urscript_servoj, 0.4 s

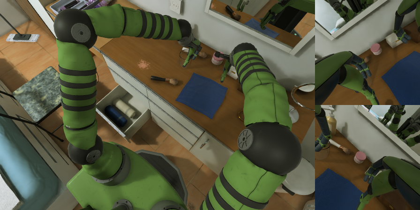R joints -29 49 -8 73 -27 35 23, 746 38 853, -8 -3 -100, 96 27 -8, 59, tips 15 -3 144, 23 71 144, 6 71 144. L joints 3 29 12 96 -52 34 39, 698 225 860, -9 0 -100, -100 -2 9, 59, tips 15 3 145, 23 -71 144, 6 -71 144. Torso joints 302. Camera 168 -55 1536, 30 31 -90, 67 -75 -4
servoj([-0.5080, 0.8624, -0.1388, 1.2786, -0.4708, 0.6190, 0.3992]) # right
rq_move(128) # right
set_thumb([0.015, -0.003, 0.144]) # right
set_index([0.023, 0.071, 0.144]) # right
set_middle([0.006, 0.071, 0.144]) # right
servoj([0.0533, 0.5017, 0.2016, 1.6805, -0.9026, 0.5926, 0.6856]) # left
rq_move(127) # left
set_thumb([0.015, 0.003, 0.145]) # left
set_index([0.023, -0.071, 0.144]) # left
set_middle([0.006, -0.071, 0.144]) # left
set_torso([0.302])

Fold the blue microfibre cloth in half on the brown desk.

servoj([-0.3882, 0.9471, -0.0884, 1.2706, -0.4624, 0.5258, 0.2729]) # right
rq_move(176) # right
set_thumb([0.015, 0.014, 0.147]) # right
set_index([0.023, 0.064, 0.144]) # right
set_middle([0.006, 0.065, 0.144]) # right
servoj([-0.0029, 0.6876, 0.1500, 1.5995, -1.0129, 0.5257, 0.8094]) # left
rq_move(174) # left
set_thumb([0.015, -0.013, 0.146]) # left
set_index([0.023, -0.064, 0.144]) # left
set_middle([0.006, -0.065, 0.144]) # left
